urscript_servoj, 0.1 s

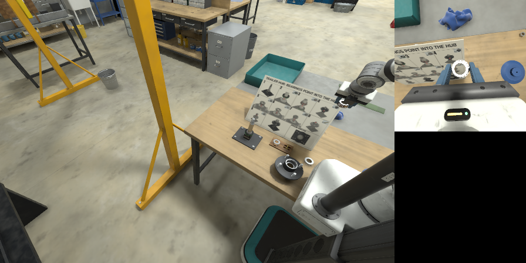R joints -55 0 134 -47 35 -91, 363 275 303, 52 2 -85, 5 -100 1, 44. Torso joints 614. Base. Camera -524 351 793, 47 46 -75, 69 -73 -1
servoj([-0.9640, -0.0022, 2.3449, -0.8132, 0.6067, -1.5948])
rq_move(154)
set_torso([0.614])
set_base([0.000, 0.000, 0.0000])

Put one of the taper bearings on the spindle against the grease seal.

servoj([-1.0909, 0.0328, 2.3163, -0.8077, 0.6051, -1.5825])
rq_move(176)
set_base([0.000, 0.000, 0.0001])
